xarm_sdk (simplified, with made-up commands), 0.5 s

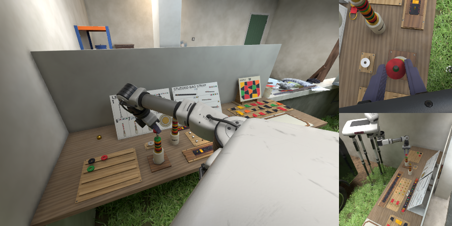R 598 -423 1012, -9 -46 -89, -98 18 1, 31. Base. Head -51 30. Camera 227 -70 1392, 55 -67 -50, -77 -63 0
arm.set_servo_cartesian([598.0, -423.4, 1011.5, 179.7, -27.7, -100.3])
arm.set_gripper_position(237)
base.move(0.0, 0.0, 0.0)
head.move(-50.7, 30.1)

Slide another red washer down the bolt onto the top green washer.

arm.set_servo_cartesian([597.5, -426.3, 978.2, 179.7, -27.8, -100.3])
arm.set_gripper_position(199)
base.move(0.1, -0.1, 0.0)
